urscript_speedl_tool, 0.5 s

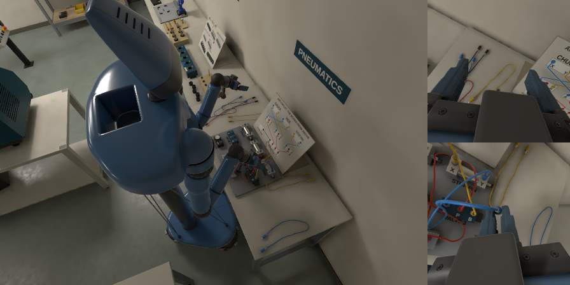R 141 1129 609, 57 82 5, 70 -45 -55, 12. L 68 997 1121, 59 64 49, 64 0 -77, 94. Base. Camera 2134, -8 82 57, 100 10 0

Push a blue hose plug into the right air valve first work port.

speedl(in_tool([0.007, -0.193, 0.085, 0.44, 0.23, 0.84]), a=5) # right
rq_move(254) # right
speedl(in_tool([0.000, 0.000, 0.000, 0.00, 0.00, 0.00]), a=5) # left
rq_move(0) # left
set_base([0.000, 0.000, 0.000])
